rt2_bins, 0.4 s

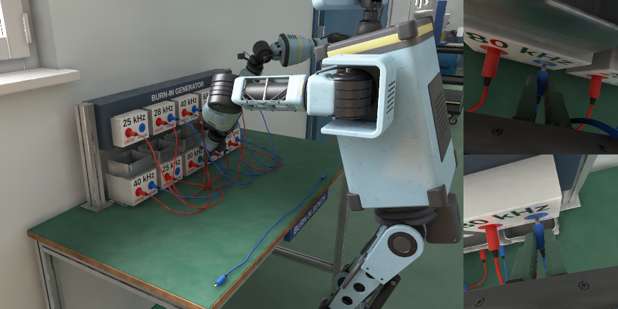R 645 -284 248, 50 0 -86, 0 -100 0, 11. L 626 -2 54, 49 -16 -86, 0 -98 18, 11. Base. Camera -229 1217 624, 49 -80 -35, -85 -52 0

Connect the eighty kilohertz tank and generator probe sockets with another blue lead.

0 142 128 128 127 127 126 254 142 128 128 128 128 128 255 128 128 128
